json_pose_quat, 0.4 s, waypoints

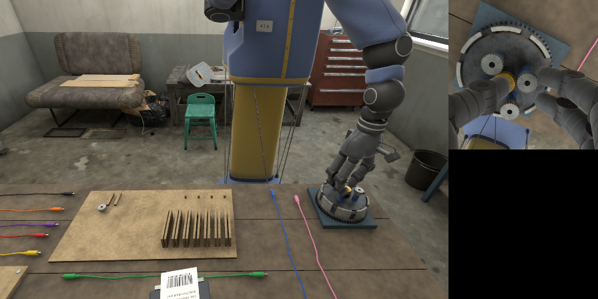R 728 155 127, 1 0 -100, 40 -91 1, 27, tips 0 -25 176, 15 24 178, -15 24 178. Base. Camera 1229 -190 579, -82 -1 -57, -2 100 1
{"arm": {"position": [0.728, 0.155, 0.127], "rotation": [0.003, 0.978, 0.206, 0.004], "gripper": 0.027, "thumb": [0.000, -0.025, 0.176], "index": [0.015, 0.024, 0.178], "middle": [-0.015, 0.024, 0.178]}, "base": [0.000, 0.000, 0.000]}

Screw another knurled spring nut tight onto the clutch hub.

{"arm": {"position": [0.729, 0.154, 0.116], "rotation": [0.002, 0.960, 0.281, 0.005], "thumb": [0.000, -0.026, 0.177], "index": [0.015, 0.025, 0.178]}}
